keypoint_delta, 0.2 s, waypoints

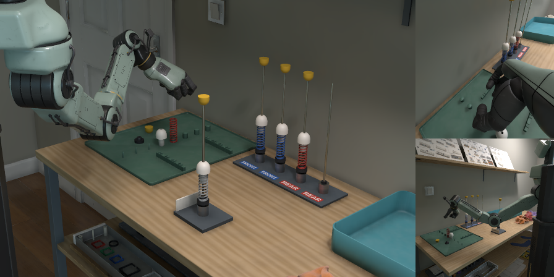R -92 757 2118, 18 80 57, 87 13 -47, 25, tips 22 25 129, 22 87 130, 8 52 89, -13 48 80. Base. Camera 947, 0 40 92, 100 -1 0

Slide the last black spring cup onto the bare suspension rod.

R458533508498504496506503491t500501500m500500500r500500500 B500500500
